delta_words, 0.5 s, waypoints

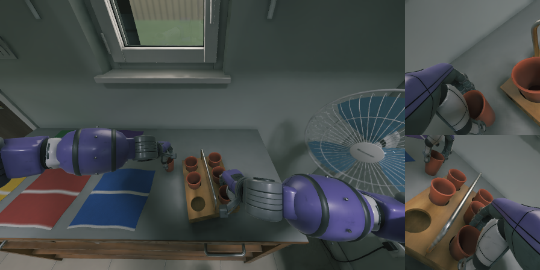R 88 474 219, 0 100 0, -20 0 98, 61, tips 15 9 124, 23 85 125, 7 85 125, -10 40 66. L -156 494 375, 0 100 0, -1 0 -100, 47, tips 15 -14 124, 24 -76 125, 6 -76 125, -11 -43 56. Base. Head 0 42. Camera 1357, 0 67 74, 100 0 0

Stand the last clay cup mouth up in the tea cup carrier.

R right 4 up 41 away 3 tipaway 0 close 1t500500500i500500500m500500500r500500500 L right 0 close 15t501484498i499509499m500508498r500500500 B500500500
